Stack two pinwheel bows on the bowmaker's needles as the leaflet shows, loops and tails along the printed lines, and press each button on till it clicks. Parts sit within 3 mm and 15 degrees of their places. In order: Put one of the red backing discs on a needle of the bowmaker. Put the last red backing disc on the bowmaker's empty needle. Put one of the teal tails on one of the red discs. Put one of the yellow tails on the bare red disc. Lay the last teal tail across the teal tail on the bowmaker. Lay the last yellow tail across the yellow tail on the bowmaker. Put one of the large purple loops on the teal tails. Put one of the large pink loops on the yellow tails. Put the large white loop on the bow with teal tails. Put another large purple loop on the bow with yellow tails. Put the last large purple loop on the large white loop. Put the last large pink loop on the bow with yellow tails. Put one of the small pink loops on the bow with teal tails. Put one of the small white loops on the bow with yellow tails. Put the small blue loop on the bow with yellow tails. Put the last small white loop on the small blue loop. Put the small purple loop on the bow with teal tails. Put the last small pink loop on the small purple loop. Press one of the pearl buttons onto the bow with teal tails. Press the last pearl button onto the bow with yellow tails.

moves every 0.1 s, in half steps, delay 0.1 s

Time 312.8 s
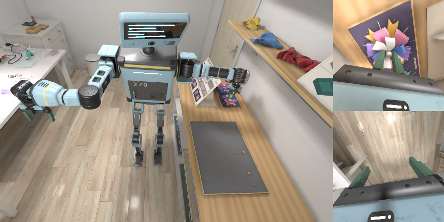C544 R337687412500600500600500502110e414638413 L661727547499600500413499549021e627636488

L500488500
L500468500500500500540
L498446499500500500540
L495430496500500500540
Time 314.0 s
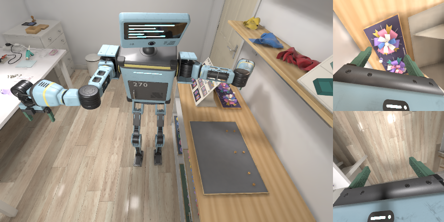C544 R337687412500600500600500502110e414638413 L658695544500600500413500549090e624631475

hold
hold
hold
hold
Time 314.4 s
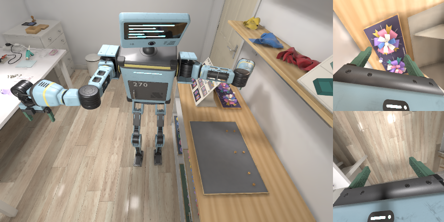C544 R337687412500600500600500502110e414638413 L658695544500600500413500549090e624631475

hold
hold
hold
hold
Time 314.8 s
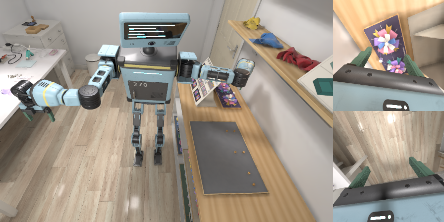C544 R337687412500600500600500502110e414638413 L658695544500600500413500549090e624631475

done
